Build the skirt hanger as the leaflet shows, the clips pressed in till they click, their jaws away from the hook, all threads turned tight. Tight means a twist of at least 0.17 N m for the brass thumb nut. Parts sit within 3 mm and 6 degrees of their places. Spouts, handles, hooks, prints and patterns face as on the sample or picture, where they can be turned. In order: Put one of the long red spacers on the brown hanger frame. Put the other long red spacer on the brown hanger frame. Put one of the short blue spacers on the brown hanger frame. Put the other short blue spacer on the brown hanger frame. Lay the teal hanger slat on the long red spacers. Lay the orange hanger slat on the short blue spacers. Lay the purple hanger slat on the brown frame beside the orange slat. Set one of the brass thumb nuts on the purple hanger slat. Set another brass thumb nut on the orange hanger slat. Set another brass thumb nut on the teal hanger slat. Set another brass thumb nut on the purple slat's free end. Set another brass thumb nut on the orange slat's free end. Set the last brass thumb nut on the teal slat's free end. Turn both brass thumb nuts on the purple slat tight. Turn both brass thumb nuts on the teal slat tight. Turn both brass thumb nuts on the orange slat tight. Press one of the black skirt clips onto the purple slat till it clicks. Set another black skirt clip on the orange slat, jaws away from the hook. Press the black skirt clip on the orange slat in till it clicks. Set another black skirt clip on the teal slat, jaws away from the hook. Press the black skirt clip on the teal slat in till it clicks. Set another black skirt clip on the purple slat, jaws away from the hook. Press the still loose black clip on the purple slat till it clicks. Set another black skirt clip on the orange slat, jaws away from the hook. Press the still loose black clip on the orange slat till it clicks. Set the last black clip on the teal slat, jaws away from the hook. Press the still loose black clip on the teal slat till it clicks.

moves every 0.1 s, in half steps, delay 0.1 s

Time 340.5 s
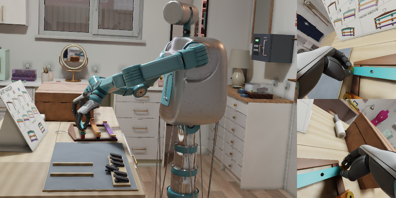C509 R408617817500600500418500557014t513532624i524560625m506562624e489576845 L427615740500600501560500580007t515461622i524441624m506437625e486545706

hold
hold
Rt505516495i498492497m499493497 Lt503481491i498508497m499512494
Rt500500499i499500500m500499500 Lt502495497i499500499m500504497
Rt500499500i500501500m500501500 Lt501511501i500492501m500495499
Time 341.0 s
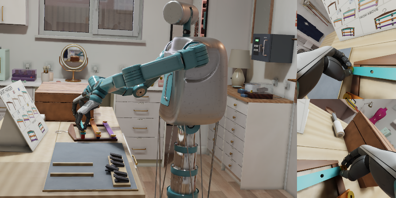C509 R408617817500600500420500559015t513531624i524560625m507562625e488576844 L427615740499600501560500580007t515461622i524441624m506437625e486545706

Rt501499500i500502500m500502500 Lt500516503i500488502m500492501
Rt501499500i500502500m500503500 Lt500519503i500487502m500491501
Rt501499500i500502500m500503500 Lt500520503i500493501m500495501
Rt502492500i500509500m500508500 Lt500519502i500499500
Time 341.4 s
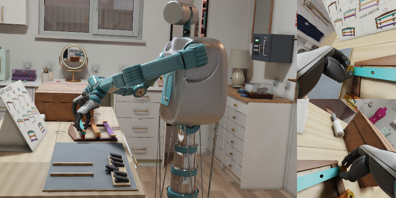C509 R408617817500600500420500560020t513528624i525563625m507564625e488576844 L427615739500600500560500580022t515467623i524430625m506430625e486545705

Rt502492500m500506500 Lt500504500
Rt502495500i499506500 Lt500497500
Rt501499500m499501500 Lt500494500
R500500500500496500500t500501500 L500500500500502500500
